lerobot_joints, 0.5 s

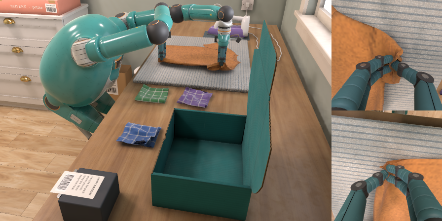R joints 142 31 -73 104 109 -96 5, 374 76 823, 0 -6 -100, -18 98 -6, 0, tips 0 -5 146, 12 7 147, -12 5 146. L joints 139 32 -84 39 -79 98 -49, 683 56 828, 1 2 -100, 5 -100 -2, 0, tips 0 17 143, 12 4 144, -12 4 144. Torso joints 229. Base. Camera 706 -1322 1382, -19 83 -53, 98 22 0
{"right_j1.pos": 142.2, "right_j2.pos": 31.2, "right_j3.pos": -72.9, "right_j4.pos": 103.9, "right_j5.pos": 108.7, "right_j6.pos": -95.7, "right_j7.pos": 5.0, "right_grip.pos": 0, "right_thumb_x.pos": 0.0, "right_thumb_y.pos": -4.7, "right_thumb_z.pos": 145.9, "right_index_x.pos": 11.5, "right_index_y.pos": 6.9, "right_index_z.pos": 147.0, "right_middle_x.pos": -11.5, "right_middle_y.pos": 5.4, "right_middle_z.pos": 146.3, "left_j1.pos": 139.4, "left_j2.pos": 31.5, "left_j3.pos": -84.0, "left_j4.pos": 38.7, "left_j5.pos": -78.8, "left_j6.pos": 98.0, "left_j7.pos": -49.3, "left_grip.pos": 0, "left_thumb_x.pos": 0.0, "left_thumb_y.pos": 17.3, "left_thumb_z.pos": 143.1, "left_index_x.pos": 11.5, "left_index_y.pos": 4.3, "left_index_z.pos": 144.4, "left_middle_x.pos": -11.5, "left_middle_y.pos": 4.2, "left_middle_z.pos": 143.5, "t1.pos": 229.4, "forward.pos": 0.0, "left.pos": 0.0, "turn_left.pos": 0.0}

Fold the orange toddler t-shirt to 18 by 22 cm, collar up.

{"right_j1.pos": 142.2, "right_j2.pos": 31.2, "right_j3.pos": -72.9, "right_j4.pos": 103.9, "right_j5.pos": 108.7, "right_j6.pos": -95.7, "right_j7.pos": 5.0, "right_grip.pos": 0, "right_thumb_x.pos": 0.0, "right_thumb_y.pos": 27.1, "right_thumb_z.pos": 123.5, "right_index_x.pos": 11.5, "right_index_y.pos": -18.9, "right_index_z.pos": 132.3, "right_middle_x.pos": -11.5, "right_middle_y.pos": -18.2, "right_middle_z.pos": 133.0, "left_j1.pos": 140.5, "left_j2.pos": 35.9, "left_j3.pos": -81.5, "left_j4.pos": 39.2, "left_j5.pos": -76.1, "left_j6.pos": 99.4, "left_j7.pos": -47.4, "left_grip.pos": 0, "left_thumb_x.pos": 0.0, "left_thumb_y.pos": -6.2, "left_thumb_z.pos": 131.0, "left_index_x.pos": 11.5, "left_index_y.pos": 22.3, "left_index_z.pos": 132.6, "left_middle_x.pos": -11.5, "left_middle_y.pos": 20.5, "left_middle_z.pos": 132.6, "t1.pos": 229.4, "forward.pos": 0.0, "left.pos": -0.1, "turn_left.pos": 0.0}
